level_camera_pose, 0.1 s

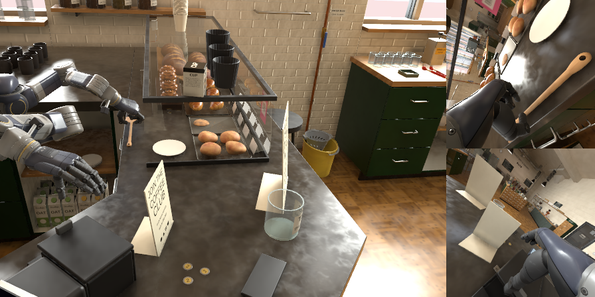R -317 548 744, 37 93 -5, 92 -38 -14, 96, tips 15 -12 123, 21 106 124, 4 106 125, -13 107 122, -28 104 102. L -364 721 1481, -6 93 36, -99 0 -17, 15, tips 17 -26 107, 17 -68 108, 6 -44 74, -10 -40 66, -22 -39 59. Camera 750, 3 49 87, 100 -5 0
R421637436537593495592462486096t500500500i500500500m500500500r500500500l500500500 L409680620494593536401500483015t500500500i500500500m500500500r500500500l500500500

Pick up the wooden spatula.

L409681620494593536401500483015l501501500
